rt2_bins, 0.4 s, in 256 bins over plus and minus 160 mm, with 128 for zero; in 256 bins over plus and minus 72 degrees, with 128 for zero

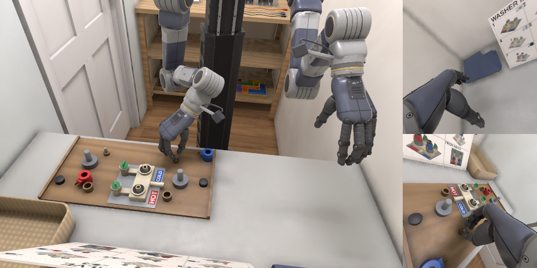R 373 -242 49, -1 0 -100, 34 -94 -1, 9, tips 15 35 125, 24 59 126, 6 59 126, -10 40 66, -21 39 60. L 582 81 256, 1 -2 -100, -100 2 -1, 96, tips 15 12 123, 21 -106 124, 4 -106 125, -13 -107 122, -28 -104 102. Base. Camera 965 -286 657, -73 15 -67, 17 99 4

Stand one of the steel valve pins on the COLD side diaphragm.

0 128 128 118 128 127 127 255 128 133 128 128 123 128 128 124 128 128 128 128 128 128 128 128 128 128 128 128 128 0 128 128 128 128 128 128 128 128 128 128 128 128 128 128 128 128 128 128
